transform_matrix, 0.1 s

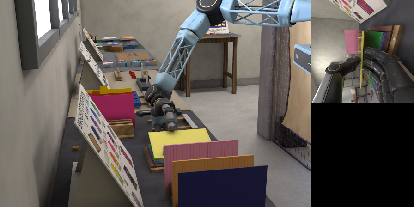R 654 267 74, -26 94 -20, 4 -20 -98, 6, tips 0 -15 175, 30 14 178, 0 14 178, -30 11 176. Camera 561 1594 526, 11 -96 -26, -99 -10 -2
matrix: 0.965 0.037 -0.259 0.654 0.261 -0.197 0.945 0.267 -0.016 -0.980 -0.200 0.074; gripper: 0.006; thumb: 0.000 -0.015 0.175; index: 0.030 0.014 0.178; middle: 0.000 0.014 0.178; ring: -0.030 0.011 0.176

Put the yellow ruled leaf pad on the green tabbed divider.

matrix: 0.965 0.039 -0.258 0.655 0.261 -0.194 0.946 0.262 -0.013 -0.980 -0.198 0.070; gripper: 0.005; index: 0.030 0.013 0.178; ring: -0.030 0.018 0.178
